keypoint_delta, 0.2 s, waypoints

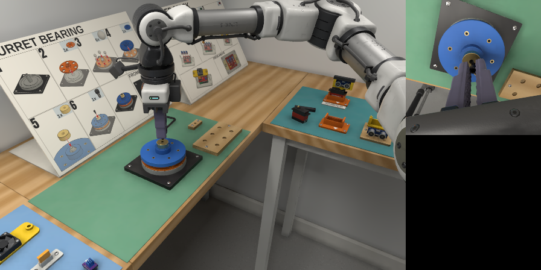R -90 361 590, 0 100 1, 0 -1 100, 9. Base. Camera 453, 0 53 85, 100 0 0

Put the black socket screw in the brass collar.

R499500499501500507501500490 B500500500
